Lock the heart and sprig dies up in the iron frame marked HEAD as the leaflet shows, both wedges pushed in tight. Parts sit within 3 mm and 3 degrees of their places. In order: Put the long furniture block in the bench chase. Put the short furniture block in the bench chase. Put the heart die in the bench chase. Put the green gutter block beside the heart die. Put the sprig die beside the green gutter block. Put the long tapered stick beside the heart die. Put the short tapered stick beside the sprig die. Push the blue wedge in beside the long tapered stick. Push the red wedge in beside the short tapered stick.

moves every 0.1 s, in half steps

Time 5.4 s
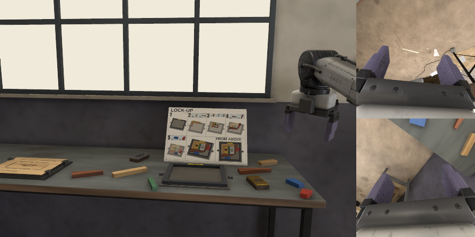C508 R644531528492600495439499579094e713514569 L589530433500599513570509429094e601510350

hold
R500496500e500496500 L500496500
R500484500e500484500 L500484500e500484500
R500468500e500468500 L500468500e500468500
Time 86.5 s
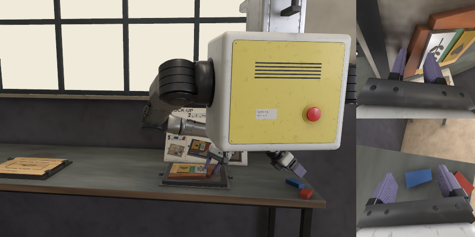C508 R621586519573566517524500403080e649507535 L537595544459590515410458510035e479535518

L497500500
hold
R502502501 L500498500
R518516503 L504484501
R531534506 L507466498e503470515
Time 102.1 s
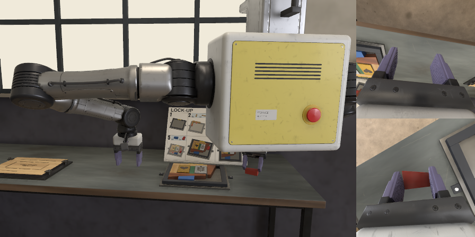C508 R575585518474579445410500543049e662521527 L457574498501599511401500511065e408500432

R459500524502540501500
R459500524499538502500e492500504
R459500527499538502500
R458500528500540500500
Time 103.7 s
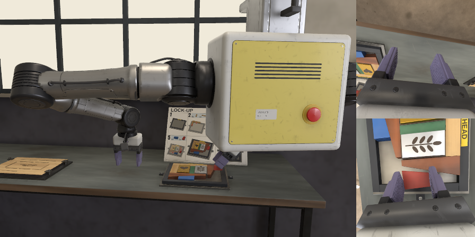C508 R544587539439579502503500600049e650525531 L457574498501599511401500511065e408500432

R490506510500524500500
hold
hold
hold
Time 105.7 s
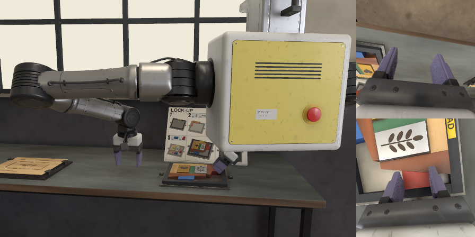C508 R544595547439579506510501599049e648529530 L457574497501599511401500511065e408500432

hold
hold
R502502507
R500502503503500500510
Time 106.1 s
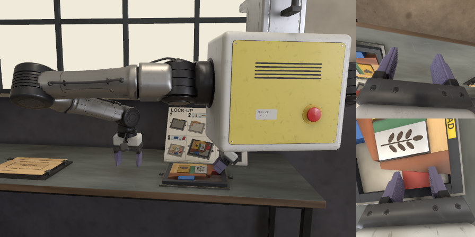C508 R544595547439579506510501599049e648529530 L457574497501599511401500511065e408500432

R502502501503500500507
hold
hold
hold
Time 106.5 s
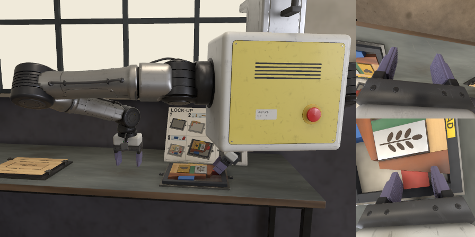C508 R545595547439579507510500599056e648530530 L457574498501599511401500511065e408500432

hold
R498496499
R498480499e504484505
R500460497e507472508
R502440494e512466507
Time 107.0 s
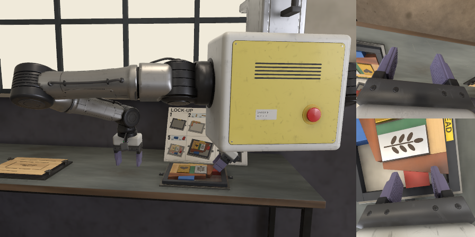C508 R545591547439579507510499599056e649527531 L457574498501599511401500511065e408500432

R502430484500500500538e519464505
R505424471e520464503
R505426461e522466501
R505436464
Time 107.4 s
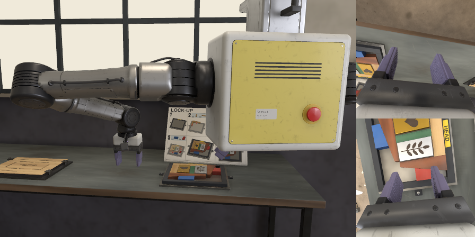C508 R545575541439579507510499599056e653519532 L457574498501599511401500511065e408500433

R504452472
R502476484
R499492494
hold
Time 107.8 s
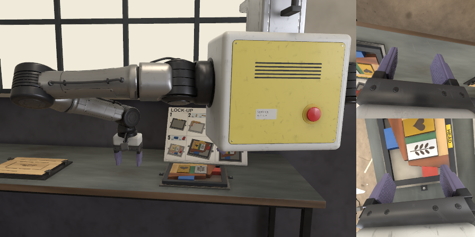C508 R546569537439579507510499599092e654517532 L457574498501599511401500511065e408500433

R500500500
hold
hold
hold
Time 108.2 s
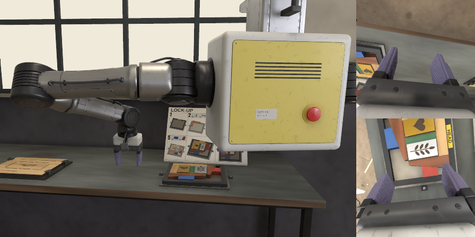C508 R546569537439579507510499599094e654517532 L457574498501599511401500511065e408500433

hold
hold
hold
hold
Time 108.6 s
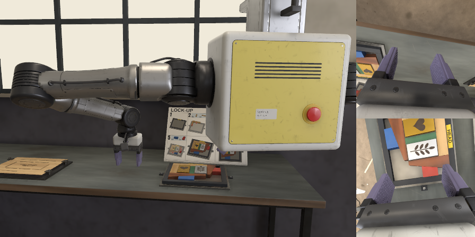C508 R546569537439579507510499599094e654517532 L457574498501599511401500511065e408500433

done
